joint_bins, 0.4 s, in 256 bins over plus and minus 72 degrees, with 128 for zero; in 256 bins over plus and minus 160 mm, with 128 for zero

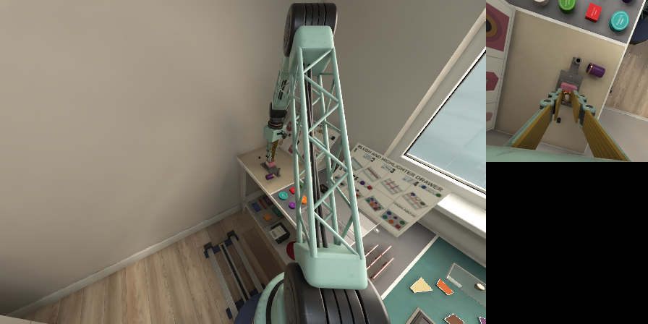R joints 32 51 94 0 35 -42, 740 -447 94, 0 0 -100, -16 99 0, 25. Torso joints 147. Camera 53 168 824, 66 -38 -65, -50 -87 0

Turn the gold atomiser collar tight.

128 128 128 128 128 182 0 128
